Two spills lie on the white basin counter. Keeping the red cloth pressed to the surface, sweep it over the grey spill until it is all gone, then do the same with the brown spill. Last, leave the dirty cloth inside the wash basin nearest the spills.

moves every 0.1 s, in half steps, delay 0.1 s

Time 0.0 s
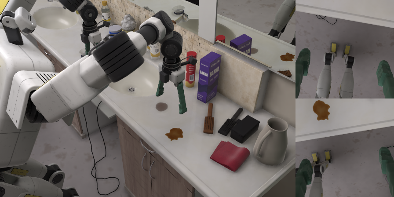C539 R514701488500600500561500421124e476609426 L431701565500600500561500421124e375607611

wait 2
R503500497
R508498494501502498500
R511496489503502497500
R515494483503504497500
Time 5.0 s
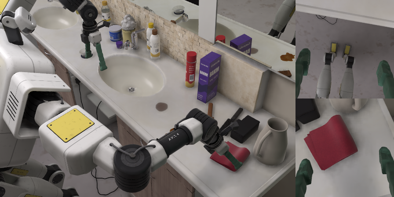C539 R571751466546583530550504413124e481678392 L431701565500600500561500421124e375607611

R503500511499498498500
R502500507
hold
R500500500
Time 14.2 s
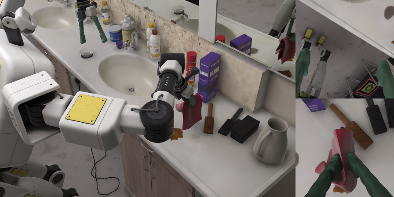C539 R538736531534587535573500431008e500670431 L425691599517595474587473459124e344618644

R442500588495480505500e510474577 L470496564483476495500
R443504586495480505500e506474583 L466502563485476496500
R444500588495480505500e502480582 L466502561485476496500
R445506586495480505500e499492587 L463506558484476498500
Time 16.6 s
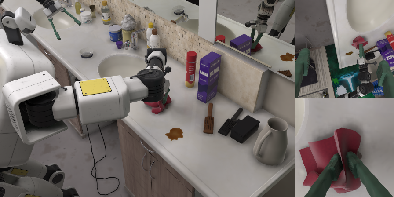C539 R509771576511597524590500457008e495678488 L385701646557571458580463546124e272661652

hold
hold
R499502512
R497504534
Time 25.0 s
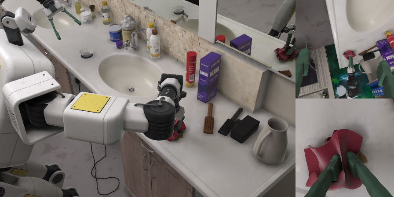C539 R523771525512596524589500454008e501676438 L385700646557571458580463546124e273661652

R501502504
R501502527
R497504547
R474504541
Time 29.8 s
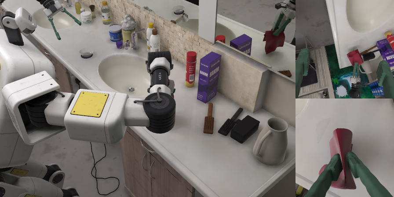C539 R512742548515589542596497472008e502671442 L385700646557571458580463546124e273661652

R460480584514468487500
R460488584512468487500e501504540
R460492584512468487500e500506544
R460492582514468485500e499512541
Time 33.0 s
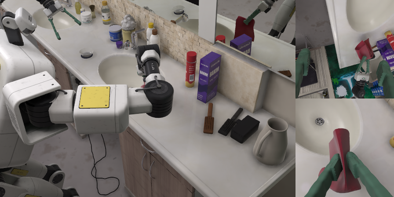C539 R492737589505576565595476521008e501675465 L385700646557571458580463546124e273661652

R462502577507472481500e489504555
R459502580510470480500e486502556
R460500578510470480500
R458502576510470480500
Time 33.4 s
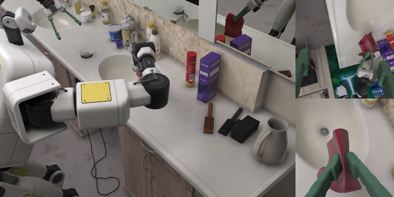C539 R484737606501572570584462538008e499676477 L385700646557571458580463546124e273661652

R460500578510470480500
R460500578510470480500
R460502578510470480500e475494561
R460506576510470480500
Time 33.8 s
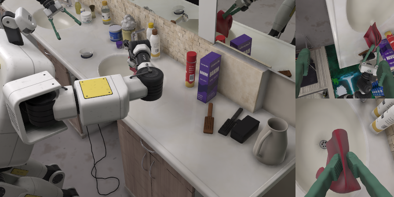C539 R476738621495568573569449551008e494678491 L385700646557571458580463546124e273661652

R460510576508470479500
R460524576508472479500
R463542575508474479500
R468566564503478480500
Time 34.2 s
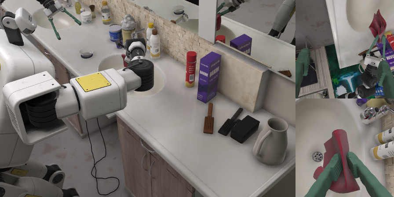C539 R466742640487564575545436562008e486678506 L385700646557571458580463546124e273661652

R476584549501482482500
R486596529499486481500e450538546
R494602513497488481500e455538535
R499602504497488481500e459544528
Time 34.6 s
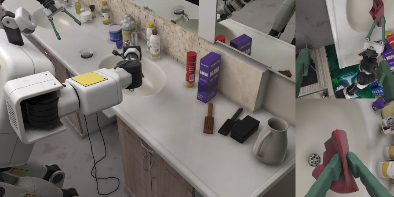C539 R461761650486566574526431567008e473686519 L385700646557571458580463546124e273661652

R501602498497490482500e461548522
R503588497498492485500e462542518
R503574497497492487500
R501556496497494489500
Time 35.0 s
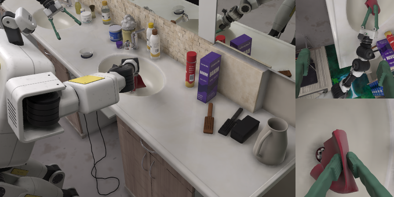C539 R461782650488569571512430570008e464696524 L385700646557571458580463546124e273661652

R501540498498496491500
R502520499
hold
hold
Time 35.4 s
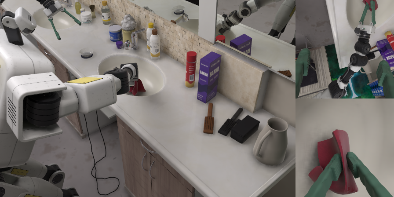C539 R461789649490570570507430571008e458701527 L385701646557571458580463546124e273661652

hold
hold
R500498500499500498540
R500498500500500500540
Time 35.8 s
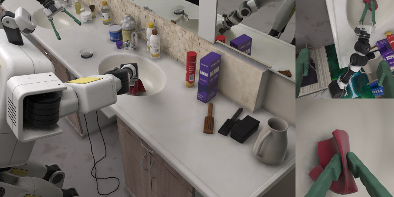C539 R461789649490571570507430571008e459701527 L385700646557571458580463546124e273661652

R498498499500500500540
R500498500500500500540
R500496500500500500540
R501492498500500500540
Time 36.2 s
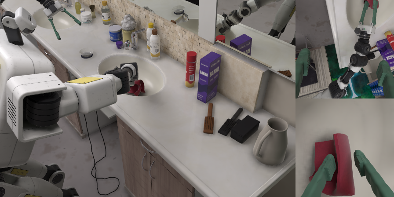C539 R461788649490570570508430571043e459700527 L385700646557571458580463546124e273661652

R501478488500500500530
R503462476
R507444460e569466453
R508430450e574462442
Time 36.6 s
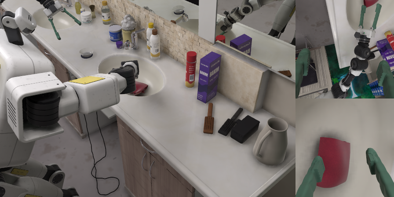C539 R462782646491571570508430571080e466697523 L385700646557570458580463546124e273661652

R509422444
R508424442
R508426440
R507428438
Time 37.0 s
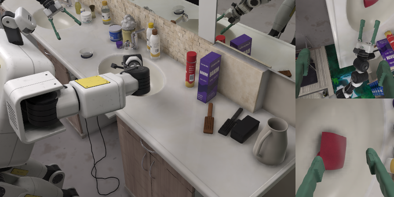C539 R463767635491570571508430571080e481687509 L385700646557571458580463546124e273661652

R510430436
R509434438e536450444
R507442446
R506452458
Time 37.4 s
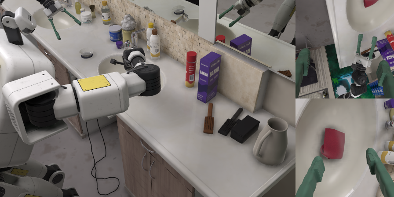C539 R466750619491570571508430571080e492677496 L385700646557570458580463546124e273661652

R505468468498498501500
R504476478
R503488488
R501496496
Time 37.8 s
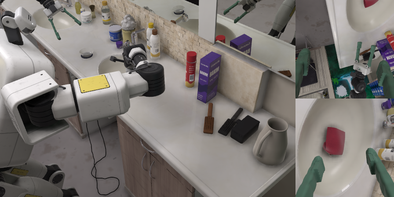C539 R467743613490571570507430571080e495671488 L385700646557571458580463546124e273661652

hold
hold
hold
hold
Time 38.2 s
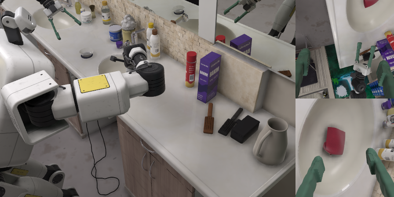C539 R467743612490571570507430571080e495671488 L385700646557571458580463546124e273661652

hold
hold
hold
hold
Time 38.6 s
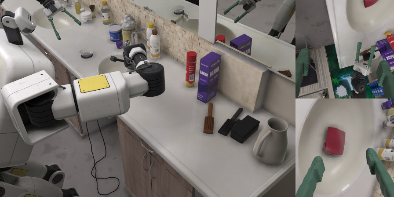C539 R467743612490571570507430571080e495671488 L385700646557571458580463546124e273661652

hold
hold
hold
hold
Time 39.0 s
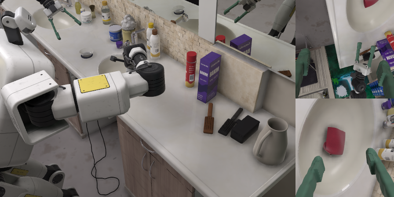C539 R467743612490571570507430571080e495671488 L385700646557571458580463546124e273661652

hold
hold
hold
hold
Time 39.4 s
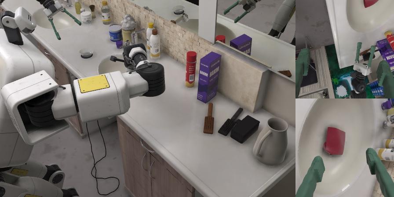C539 R467743612490571570507430571080e495671488 L385700646557571458580463546124e273661652

done
